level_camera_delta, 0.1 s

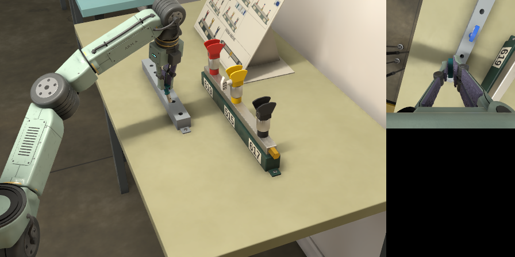R -122 790 1263, -14 98 16, 75 0 67, 10. Base. Camera 921, -3 61 79, 100 5 0

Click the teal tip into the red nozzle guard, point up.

R503496507484478483490 B500500500
